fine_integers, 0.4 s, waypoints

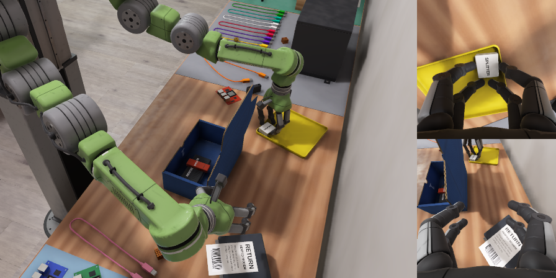R 676 -206 181, 8 76 -65, 100 -7 4, 78, tips 19 -47 146, 18 47 147, -18 47 147, -18 -47 147. L 642 260 26, -2 -3 -100, -87 49 0, 40, tips 19 29 147, 18 -27 147, -18 -10 147, -18 11 147. Base. Camera 827 -660 891, -29 63 -72, 90 44 3
67593,-20557,18062,-17679,-16889,-8570,7777,1868,-4711,14640,1842,4666,14686,-1842,4674,14682,-1842,-4668,14652,64178,26049,2575,15804,-26838,224,4004,1861,2926,14674,1842,-2678,14709,-1842,-1025,14694,-1842,1085,14684,0,0,0

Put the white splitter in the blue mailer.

67577,-20516,18090,-17716,-16935,-8512,7709,1868,-4725,14639,1842,4696,14686,-1842,4654,14687,-1842,-4699,14652,64178,26049,2575,15653,-26808,375,2769,1861,2232,14476,1842,-1678,14409,-1842,95,14309,-1842,-2,14299,-18,35,1
